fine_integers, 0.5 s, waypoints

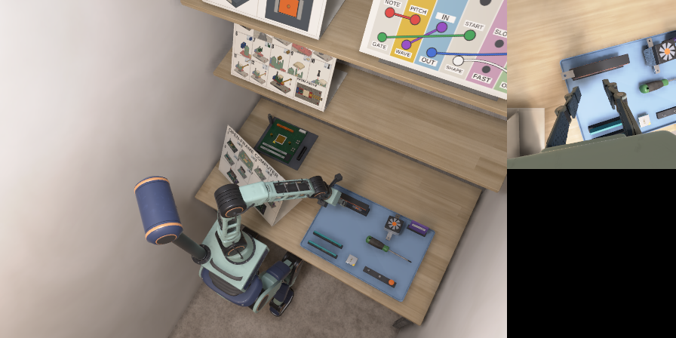R 410 -282 132, 26 -16 -95, -2 -99 16, 53. Base. Camera -117 -563 1800, 26 37 -89, 52 -83 -19
41030,-28155,13208,29555,-55,3882,5300,0,0,0

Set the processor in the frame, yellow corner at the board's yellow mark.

26391,-41465,9829,31189,-80,486,5300,-6,0,0
